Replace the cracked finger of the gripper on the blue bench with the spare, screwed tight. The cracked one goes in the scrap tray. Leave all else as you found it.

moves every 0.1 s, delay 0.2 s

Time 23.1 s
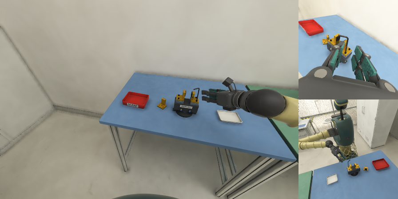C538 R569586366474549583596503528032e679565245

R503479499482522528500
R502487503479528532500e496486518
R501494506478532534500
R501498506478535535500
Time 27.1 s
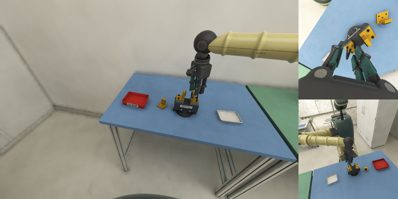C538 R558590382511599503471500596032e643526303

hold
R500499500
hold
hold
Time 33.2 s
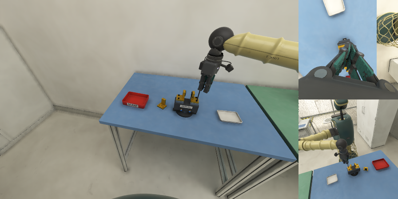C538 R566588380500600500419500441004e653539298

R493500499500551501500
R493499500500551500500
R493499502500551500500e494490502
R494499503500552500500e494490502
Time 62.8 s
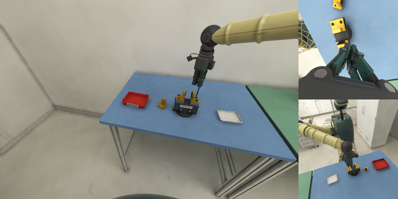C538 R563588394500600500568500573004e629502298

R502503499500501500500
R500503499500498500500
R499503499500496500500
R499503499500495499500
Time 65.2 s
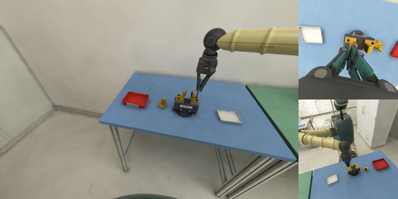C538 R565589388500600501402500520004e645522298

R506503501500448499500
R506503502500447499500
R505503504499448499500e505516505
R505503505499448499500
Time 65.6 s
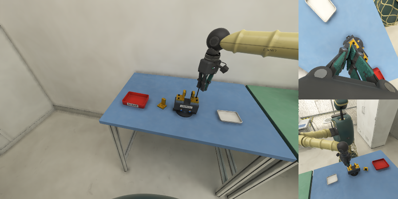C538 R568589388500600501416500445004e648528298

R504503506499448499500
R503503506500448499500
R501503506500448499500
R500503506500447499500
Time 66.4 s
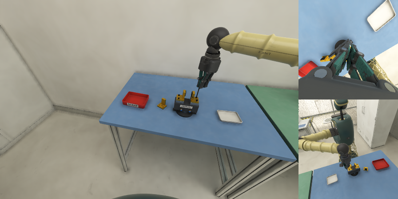C538 R569589393500600500553500415004e649538304

R494503503500447499500
R494502502500447499500
R493503501500447500500e499511507
R494503500500449500500e500512506
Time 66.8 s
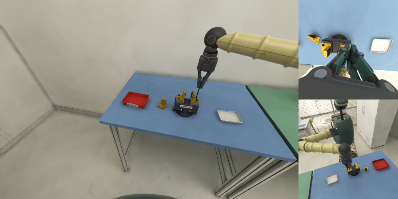C538 R567589395500600500597500477004e648540306

R496503499500466500500
R498503500500487500500
hold
hold
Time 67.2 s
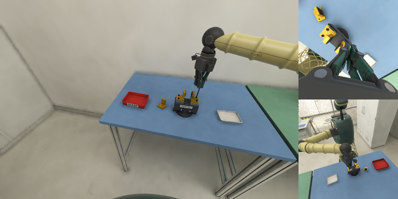C538 R565589395500600500596500526004e647543308

R500499500500503500500
R501495500500509500500
R504494500500526500500
R506496499500544500500
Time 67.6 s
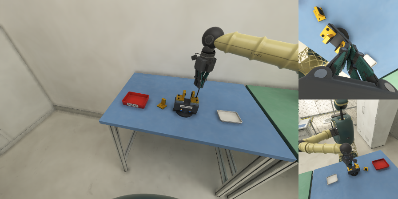C538 R565589395500600500598500521004e647542308

R505499499500551500500
R505500498500552500500e502494494
R505500496500551500500e503496494
R505499495500551500500
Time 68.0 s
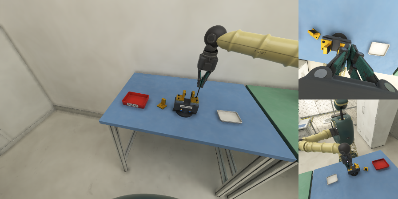C538 R568588395500600500588500452004e648539305

R503498495500551500500
R502500494500551500500
R501500494500552500500
R500500493500552500500
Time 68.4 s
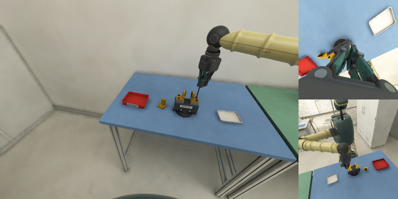C538 R569588392500600500530500405004e649535302

R499499494500551500500e500491494
R497499494500551500500e499492496
R496499494500552500500e498490496
R495499495500552500500
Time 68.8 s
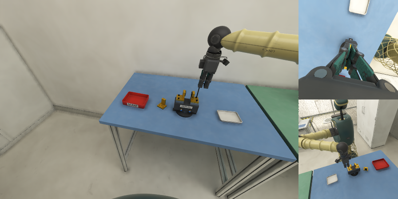C538 R569588390500600500455500411004e649531299

R495499496500552500500
R494500497500551500500
R493499498500551501500
R493499499500552500500e493487499
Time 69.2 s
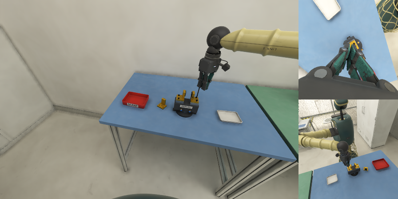C538 R567588388500600500405500469004e646525298

R493499501500552500500
R493500502501552500500
R494500503501552500500
R495500503500546500500
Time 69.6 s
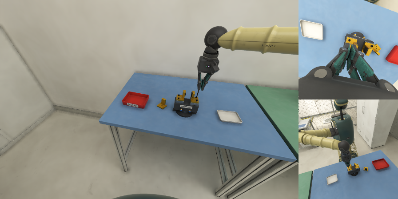C538 R564588388500600500410500544004e643519298

R497501502500526500500
R499502501
R501504499500497500500
R501504499500494500500
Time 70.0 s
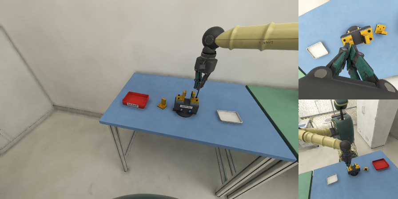C538 R563589389500600500437500577004e640514298

R501504500500495500500
hold
hold
R502502498500478499500e506510501
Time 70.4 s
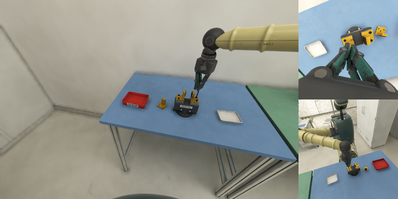C538 R563589389499600500432500573004e641515298

R504502497500455499500
R506502497500447500500
R507502498500448500500
R507502499500448499500
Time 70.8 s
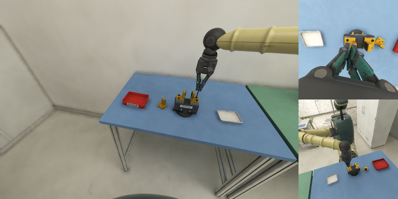C538 R565589388500600500405500530004e644520298

R506502501499448499500e508517503
R506502502499448499500
R506502503500448499500
R505502504500448499500
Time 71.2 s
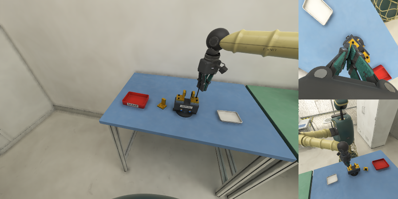C538 R568589388500600500411500455004e648527298

R504502505500448499500
R503502505500448499500
R502502506500448499500e501514507
R501502506500448499500e500513508
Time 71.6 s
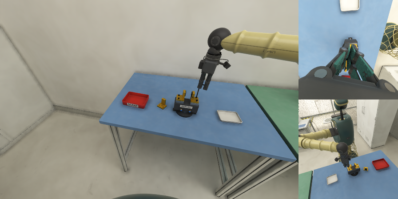C538 R569589390499600501467500406004e649532299

R500502507500448499500e499511508
R498502506500448499500e499510508
R497502505500448499500e498510508
R496502505500448499500e498509508
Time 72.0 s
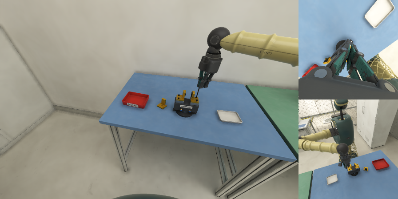C538 R569589393499600500542501409004e649537303

R495502504500447499500e498510508
R494502503500446499500
R494502502500446499500
R493503501500446499500
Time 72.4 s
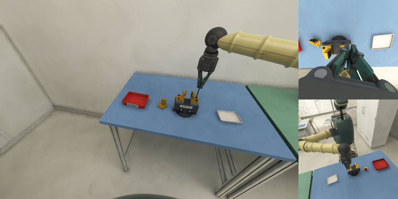C538 R567589395500600500594500465004e648540306

R494501500500454499500
R497497499500475500500
R501495499500502500500
R504495499500529500500
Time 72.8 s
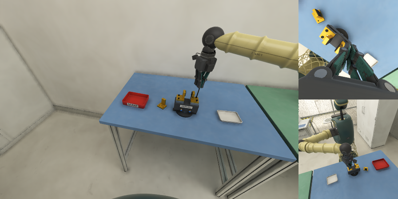C538 R565589395500600500597500525004e647542307

R505497499500546499500e500494497
R505499499500552500500
R506500498500553500500
R505499496500553500500
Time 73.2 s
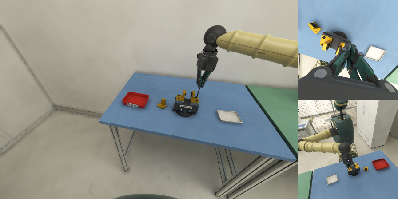C538 R567588395500600501595500468004e648540306

R503499495500552500500
R502499495500551501500
R502499494500551501500e502494494
R502500494500552500500
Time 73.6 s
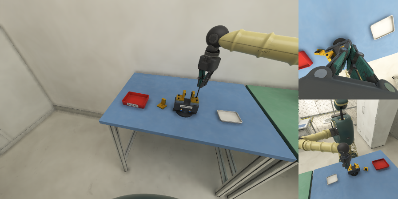C538 R569588393500600500544500410004e648535302

R500500494500551500500
R498499494500551500500
R497499494500551500500
R496499494500551500500e499491495
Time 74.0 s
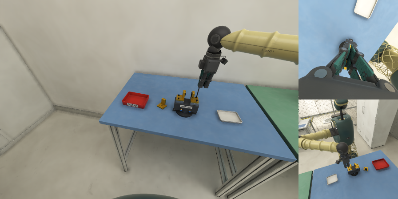C538 R569588390500600500469500405004e648531300

R495500495500551500500
R495500496500551501500
R494499497500551501500
R493499498500552500500
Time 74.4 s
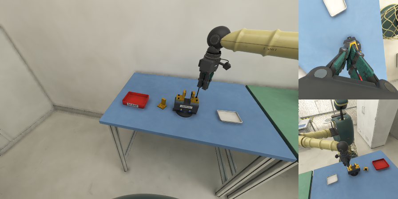C538 R568588388500600500412500453004e647526298

R493499500500551500500
R493499501500551500500e491486500
R493499502500551500500e490486501
R494500503500552500500e489484501
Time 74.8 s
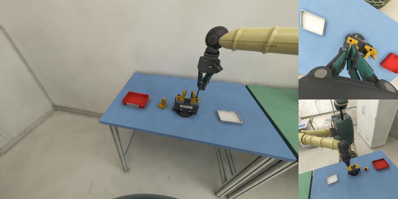C538 R565588388500600500404500528004e644520297

R495499504500553500500e488483500
R495499505500554500500e487482500
R497499506500554500500e486482500
R498500506501554500500e485481499
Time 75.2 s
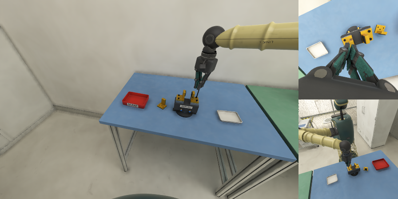C538 R563588390500600500453500588004e638512298

R499500506501554500500e485481498
R500499505500547500500e486484499
R500500503500527500500e492491500
R500503501
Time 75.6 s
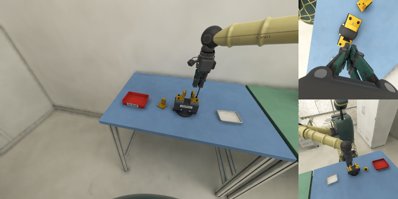C538 R563588392500600500528500596004e632505297

R500504500500497500500
R500504499500494500500
R500504499
hold
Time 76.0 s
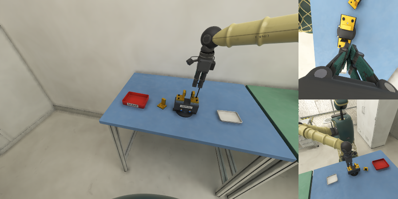C538 R563589393500600500531500595004e632505298

hold
R500502497500476499500
R499502494500453499500
R501502493500445500500
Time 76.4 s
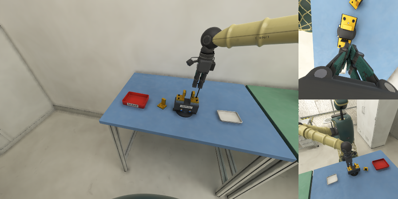C538 R563589392500600501518499598004e633506298

R502502494499445500500
R503502495499445500500e516522502
R504502495499446500500e516522501
R505502496500446500500e514521500
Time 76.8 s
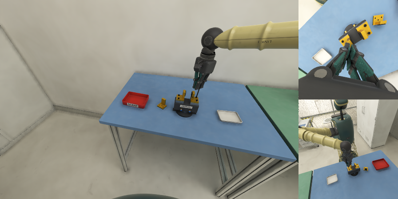C538 R563589389500600500441500580004e639514298

R506502496500446500500e513520500
R506502498500446500500
R507502499499447499500
R506502500499448499500
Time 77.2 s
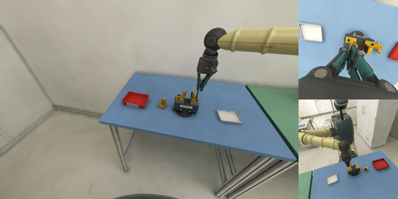C538 R565589388500600501401500514004e645522298

R506502502499448499500
R506502503499448499500
R505502503500448500500e506517504
R504502504500448499500e505517505
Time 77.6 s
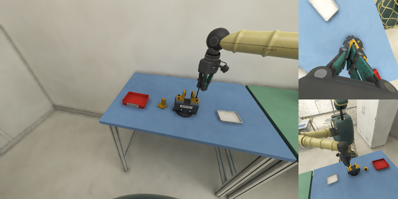C538 R568589389500600500419500441004e648527298

R503502505500448499500
R502502506499448499500
R501502506500448499500
R500502506500448499500
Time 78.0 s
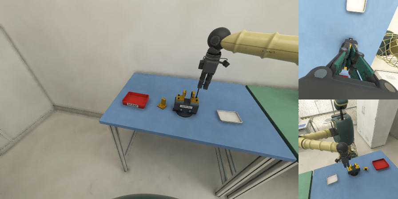C538 R569589391500600500483500401004e649533300

R499502506500448499500
R498502506500448499500
R496502505500448499500e498512509
R495502504500448499500
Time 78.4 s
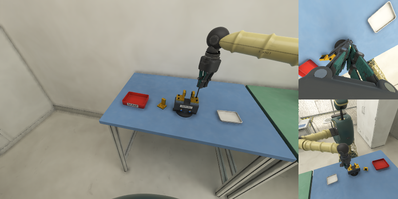C538 R569589393500600500556500417004e649536303

R494502504500447499500
R494502502500446500500
R494502501500446500500
R494502500500451500500
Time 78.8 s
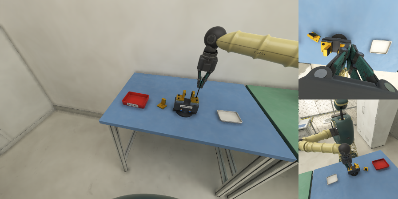C538 R567589395500600500598500481004e648540306

R496498499500471499500
R499495500500496499500
R503494500500523500500e501498498
R506496499500543500500e502496496
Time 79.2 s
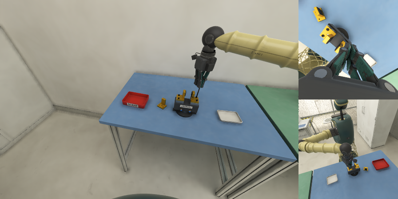C538 R565588395500600500597500522004e647541307

R506499499500552500500e503493493
R505500498500554500500e502492493
R504500496500553500500
R504499495500552500500
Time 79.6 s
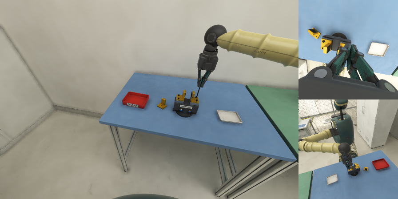C538 R568588395500600500588500453004e648539305

R504499495500551500500
R502499494500551500500
R501500494500551500500e502492493
R500499494500551500500e501492494
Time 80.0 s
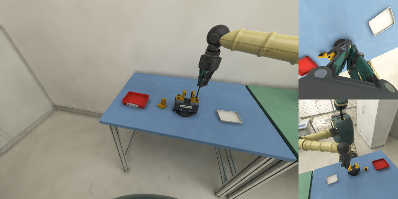C538 R569588392500600500530500405004e648534302

R499500494500552500500e500491494
R497499494500551500500e499490494
R496499494500551500500
R495499495500551500500
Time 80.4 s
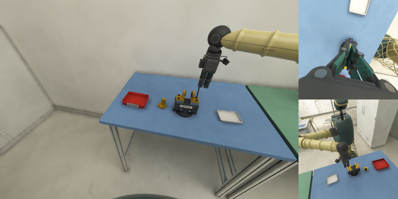C538 R569587390500600500455500411004e648530299

R495500496500551500500
R494500497500551500500
R493499498500552500500e494487498
R493499499501551500500e494488499
